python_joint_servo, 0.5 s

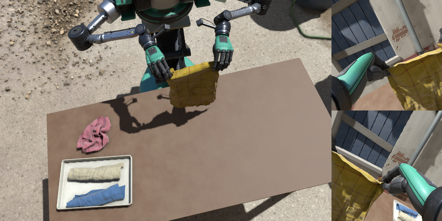R joints 98 52 -73 128 28 -66 80, 551 -60 1165, 63 27 -73, 74 5 67, 0, tips 17 39 125, 25 52 126, 8 50 127, -13 47 122, -27 49 109. L joints 76 65 -49 129 36 -58 65, 555 150 1164, 63 -27 -73, -75 4 -66, 0, tips 15 -46 125, 23 -53 127, 4 -50 126, -13 -47 122, -28 -48 110. Torso joints 229. Base. Camera 1177 -96 2154, -42 0 -91, 16 99 -7
right.servo_j([1.703, 0.909, -1.269, 2.227, 0.491, -1.154, 1.394])
right.gripper.move(0.000)
right.move_thumb(0.017, 0.039, 0.125)
right.move_index(0.025, 0.052, 0.126)
right.move_middle(0.008, 0.050, 0.127)
right.move_ring(-0.013, 0.047, 0.122)
right.move_little(-0.027, 0.049, 0.109)
left.servo_j([1.334, 1.136, -0.859, 2.258, 0.631, -1.004, 1.141])
left.gripper.move(0.000)
left.move_thumb(0.015, -0.046, 0.125)
left.move_index(0.023, -0.053, 0.127)
left.move_middle(0.004, -0.050, 0.126)
left.move_ring(-0.013, -0.047, 0.122)
left.move_little(-0.028, -0.048, 0.110)
torso.move(0.229)
base.move(0.000, 0.000, 0.000)

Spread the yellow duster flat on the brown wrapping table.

right.servo_j([1.703, 0.907, -1.270, 2.225, 0.491, -1.154, 1.393])
right.move_thumb(0.018, 0.072, 0.110)
right.move_index(0.019, 0.036, 0.118)
right.move_middle(0.005, 0.039, 0.121)
right.move_little(-0.028, 0.049, 0.109)
left.servo_j([1.333, 1.137, -0.859, 2.257, 0.632, -1.001, 1.141])
left.move_thumb(0.019, -0.077, 0.110)
left.move_index(0.019, -0.032, 0.117)
left.move_middle(0.005, -0.041, 0.122)
base.move(-0.040, 0.116, 0.002)
